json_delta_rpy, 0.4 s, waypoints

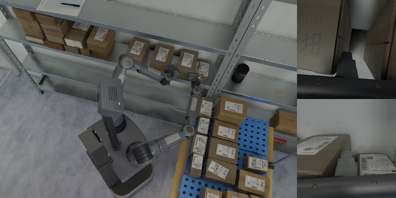R 796 101 1113, 69 72 5, 72 -69 1, 0. L 679 211 1116, 84 42 -34, -47 88 -6, 0. Base. Camera -188 -537 2583, 31 38 -87, 80 -60 2

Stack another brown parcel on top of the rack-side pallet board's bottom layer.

{"right": {"position": {"x": -21.6, "y": 10.5, "z": 11.0}, "rotation": {"roll": 0.1, "pitch": -0.2, "yaw": 2.8}}, "left": {"position": {"x": -0.7, "y": -17.9, "z": 11.8}, "rotation": {"roll": -0.4, "pitch": -0.5, "yaw": -1.7}}}
